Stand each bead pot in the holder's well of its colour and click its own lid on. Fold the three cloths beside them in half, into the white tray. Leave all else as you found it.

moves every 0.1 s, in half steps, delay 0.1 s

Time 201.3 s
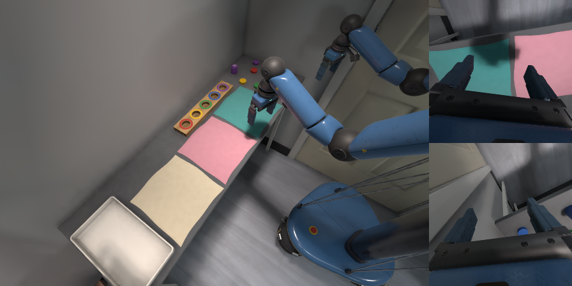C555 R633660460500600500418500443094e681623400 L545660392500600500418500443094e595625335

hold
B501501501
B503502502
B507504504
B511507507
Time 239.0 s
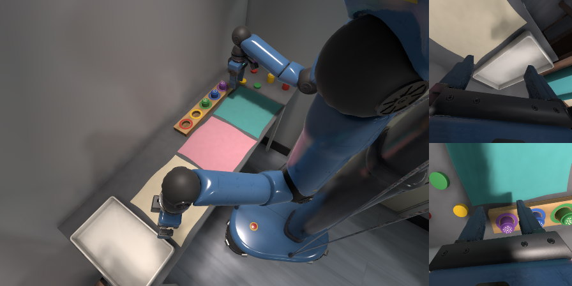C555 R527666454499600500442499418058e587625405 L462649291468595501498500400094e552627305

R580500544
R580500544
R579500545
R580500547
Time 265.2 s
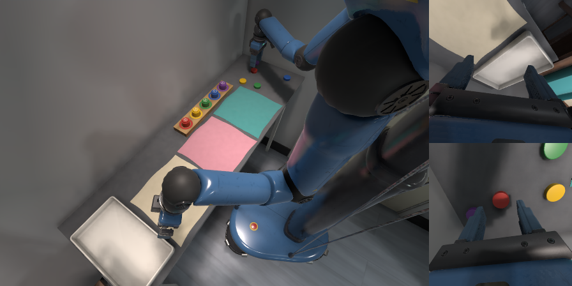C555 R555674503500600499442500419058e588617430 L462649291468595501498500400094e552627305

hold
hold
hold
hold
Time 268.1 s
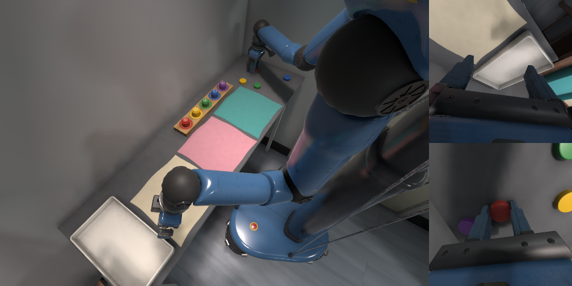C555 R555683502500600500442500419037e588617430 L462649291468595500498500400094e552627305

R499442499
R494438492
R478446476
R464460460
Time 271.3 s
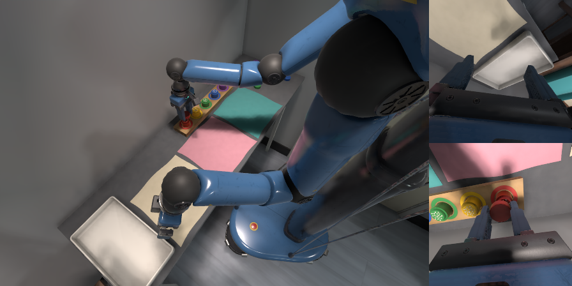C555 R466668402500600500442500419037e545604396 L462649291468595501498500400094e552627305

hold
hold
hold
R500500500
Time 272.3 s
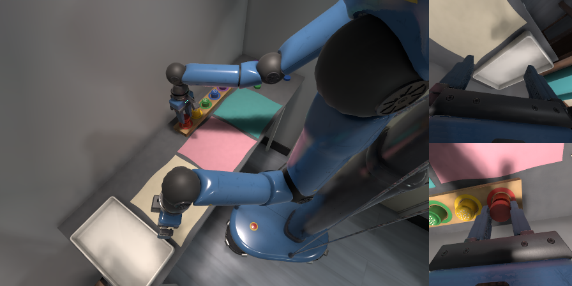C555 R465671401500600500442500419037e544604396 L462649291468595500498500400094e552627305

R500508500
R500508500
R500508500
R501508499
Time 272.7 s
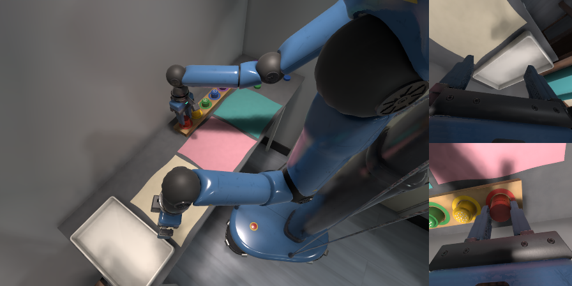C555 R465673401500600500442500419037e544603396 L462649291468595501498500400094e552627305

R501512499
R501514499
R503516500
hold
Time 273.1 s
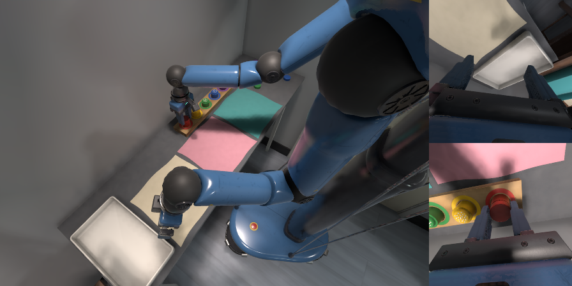C555 R465673401500600500442500419037e544603396 L462649291467595501498500400094e552627305

hold
R503518500
R503520500
R503522500
R503522500
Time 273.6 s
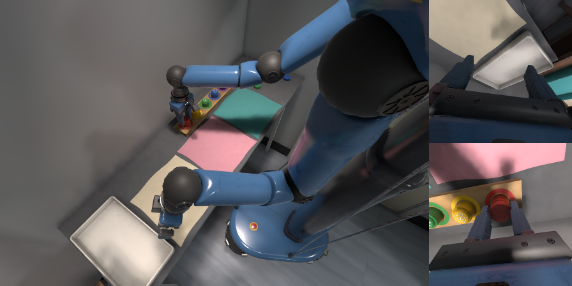C555 R465673401499600500442500419037e544603396 L463649291467595501498500400094e552627305

hold
R503520500
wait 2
R503514500
R503510500
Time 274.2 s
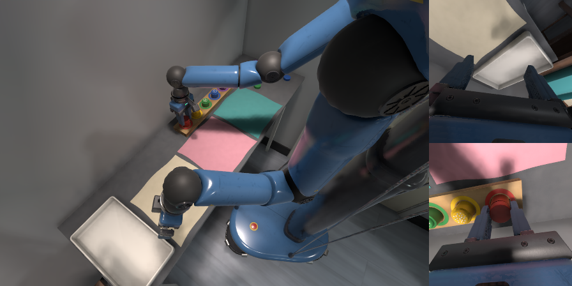C555 R465674401499600500442500419037e543603396 L463649291467595501498500400094e552627305

R503504500
R503500500500500500510
R503500500500500500509
hold
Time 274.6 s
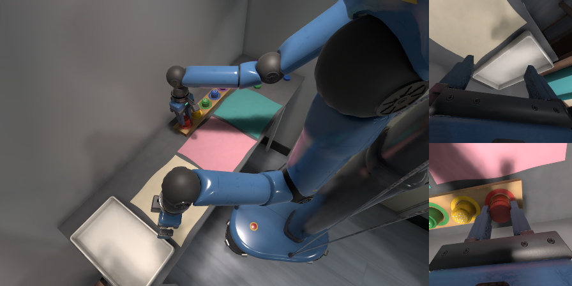C555 R465674401500600500442500419037e544604396 L462649291468595500498500400094e552627305

hold
hold
hold
hold
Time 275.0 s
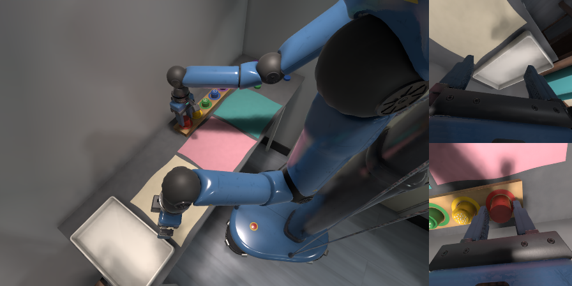C555 R465674401500600500442500419046e544604396 L462649291468595500498500400094e552627305

R500496500
R500494500
R500494500
R500494500
hold
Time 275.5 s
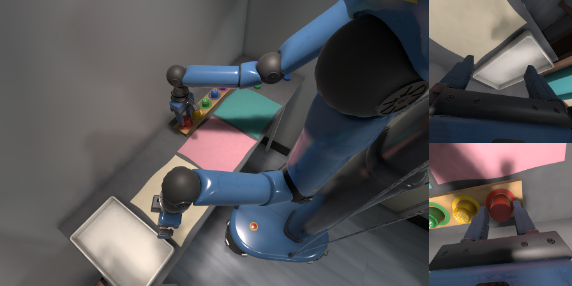C555 R465673401500600500442500419046e544604396 L462649291468595501498500400094e552627305

hold
R501500499500500500485
hold
R500500500
hold
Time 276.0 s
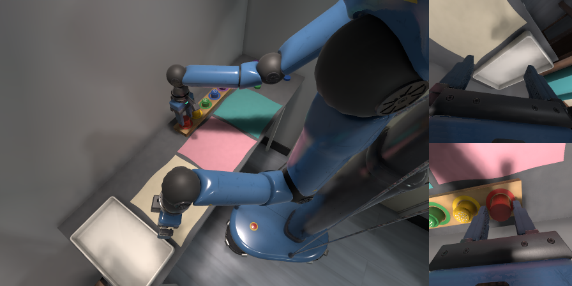C555 R465673401500600500442500419044e545604396 L462649291468595501498500400094e552627305

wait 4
R500498500
R500496500
R500494500
hold
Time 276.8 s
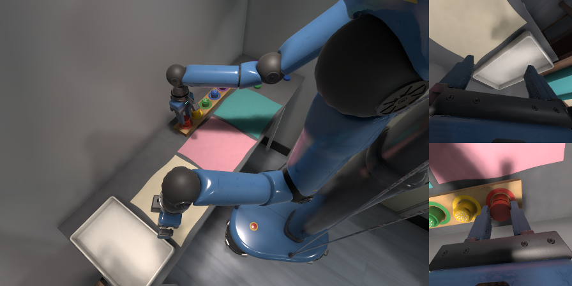C555 R465672401500600500442500419037e544604396 L462649291468595501498500400094e552627305

R501498499
hold
R500498500
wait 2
R500496500
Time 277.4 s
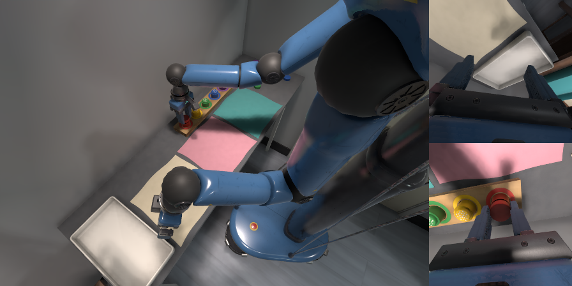C555 R465671401500600500442500419037e545604396 L462649291468595501498500400094e552627305

R500492500
R500490500
R500490500
hold
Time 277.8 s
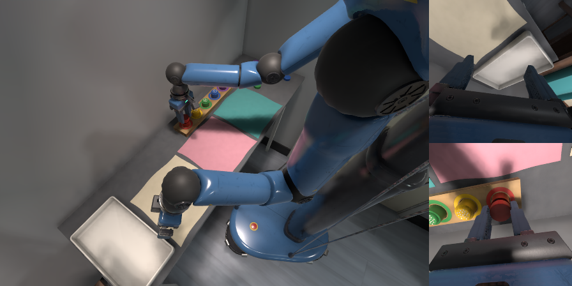C555 R465670401500600500442500419037e545604396 L462649291468595501498500400094e552627305

R503498500
hold
R500498500
hold
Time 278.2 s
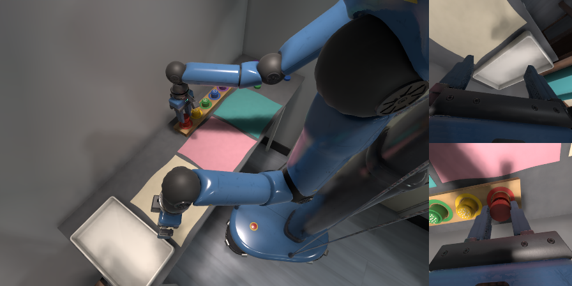C555 R465669401500600500442500419037e545604396 L462649291468595501498500400094e552627305

hold
R500504500
R500508500
R500510500
R500510500
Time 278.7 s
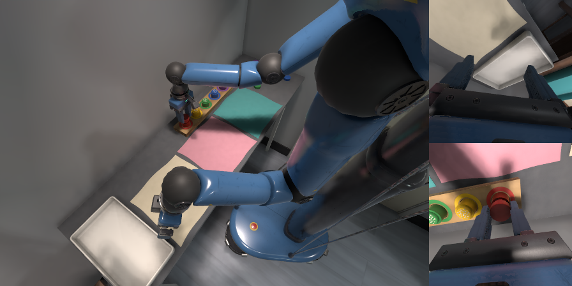C555 R465670401500600500442500419037e545604396 L462649291468595501498500400094e552627305

R500510500
R500508500500500500510
hold
R500500500
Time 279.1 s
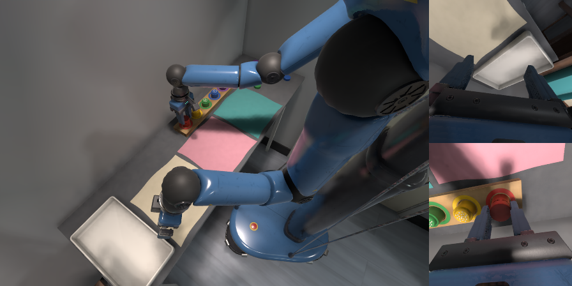C555 R465673401500600500442500419037e544604396 L462649291468595501498500400094e552627305

hold
hold
hold
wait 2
R500494500
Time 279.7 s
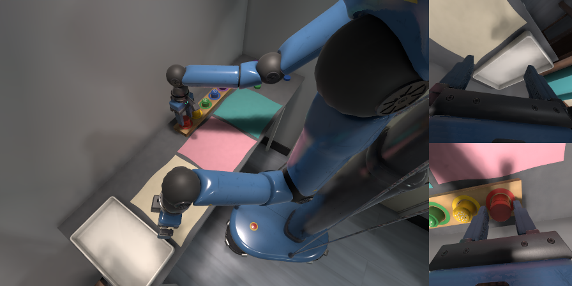C555 R465673401500600500442500419047e544603396 L462649291468595501498500400094e552627305

R500486500
R501484499
R501486499
R500492500
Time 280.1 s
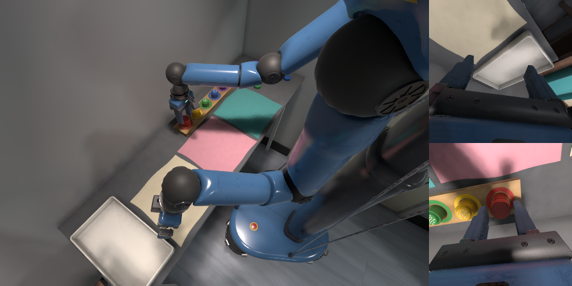C555 R465670401500600500442500419047e545604396 L462649291468595501498500400094e552627305

hold
R501500501500500500466
hold
hold
hold
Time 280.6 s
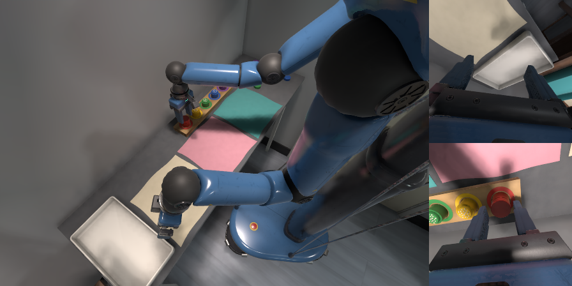C555 R465669401500600500442500419047e545604396 L462649291468595501498500400094e552627305

hold
hold
hold
hold
R499502499
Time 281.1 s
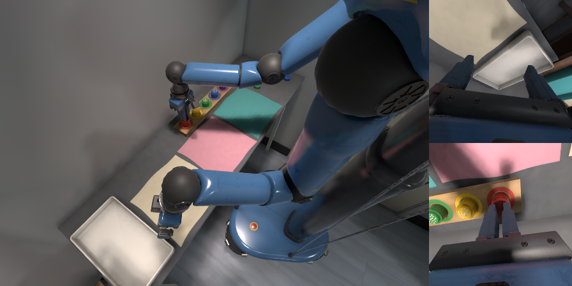C555 R465669401500600500442500419013e545604396 L462649291468595501498500400094e552627305

R499506499
R500508500
R500508500
R501512501
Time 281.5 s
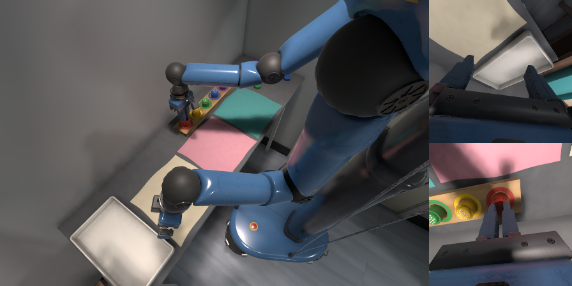C555 R465670401500600500442500419013e545604396 L462649291468595501498500400094e552627305

R503516500
R503520500
R503524500
R503526500
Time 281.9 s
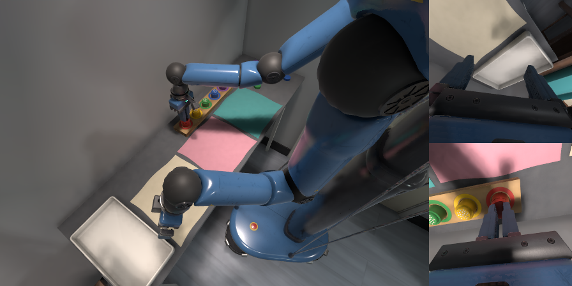C555 R465670401499600500442500419013e544603396 L463649291467595501498500400094e552627305

R504530501
hold
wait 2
R503524500
R503518500
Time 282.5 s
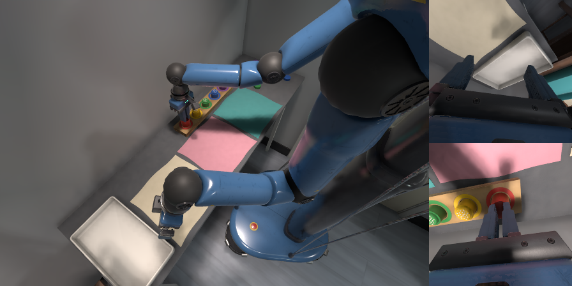C555 R465671401499600500442500419013e544603396 L463649291467595501498500400094e552627305

R501512501
R500504500
R500498500
R500494500500500500535
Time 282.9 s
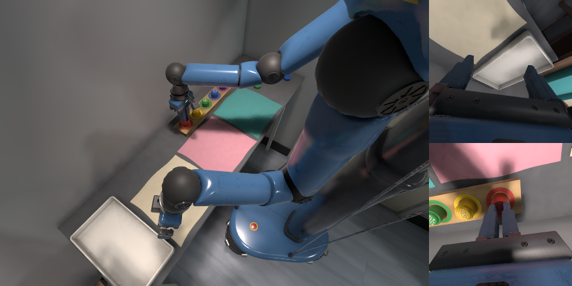C555 R465670401500600500442500419013e544604396 L462649291468595501498500400094e552627305

hold
hold
hold
hold
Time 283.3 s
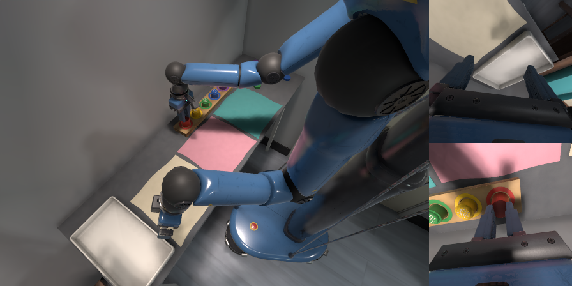C555 R465670401500600500442500419029e545604395 L462649291468595500498500400094e552627305

hold
hold
hold
R500506500
R500510500
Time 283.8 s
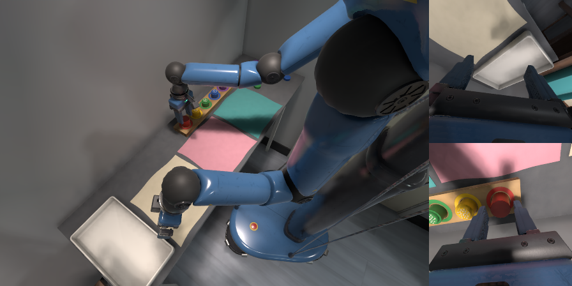C555 R465670401500600500442500419048e545604396 L462649291468595500498500400094e552627305

R500512500
R500512500
R500508500
hold
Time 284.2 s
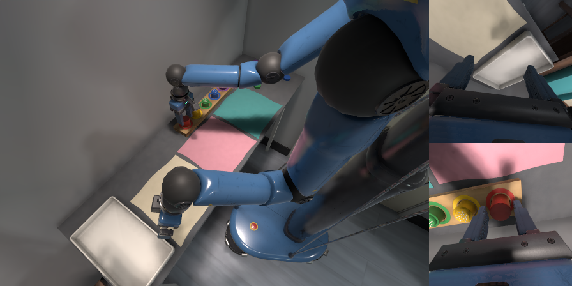C555 R465672401500600500442500419048e544603396 L462649291468595501498500400094e552627305

hold
R500500500500500500484
hold
hold
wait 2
